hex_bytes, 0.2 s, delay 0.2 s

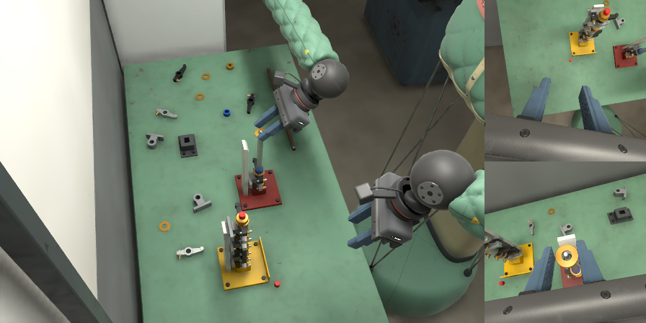R 49 938 756, -70 70 -14, -19 0 98, 31. L 205 791 406, -42 90 7, 15 0 99, 40. Base. Camera 1981, 0 82 58, 100 0 0

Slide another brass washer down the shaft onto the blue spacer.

76F80488C800800800C8A800800800800800800A33800800800
